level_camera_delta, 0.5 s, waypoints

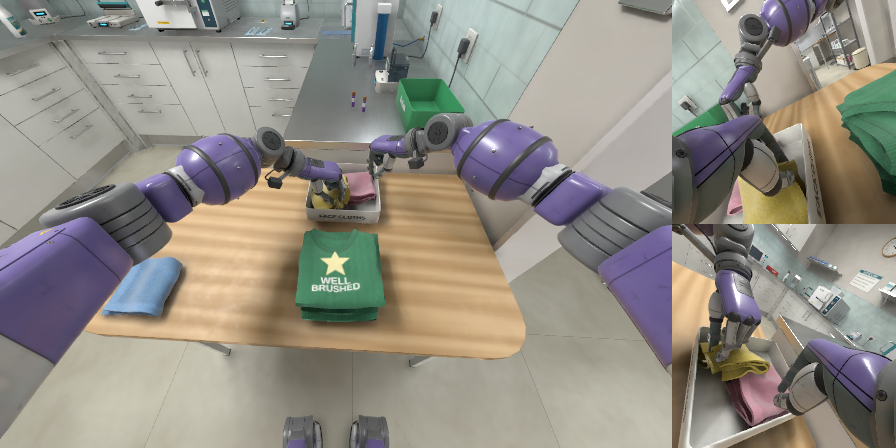R 108 402 502, -14 98 15, -70 -20 69, 0, tips 15 38 124, 16 56 126, 7 44 75, -10 40 66. L -3 442 436, 25 97 -1, -94 25 -22, 2, tips 16 -36 123, 15 -61 125, 7 -45 63, -10 -43 56. Base. Head 0 52. Camera 1311, 0 78 62, 100 0 0

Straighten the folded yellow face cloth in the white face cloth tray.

R490504492481517486500t500500500i500500500m500501500r500500500 L502500498495508501498t501490497i502514495m500500500r500500500 B500500500
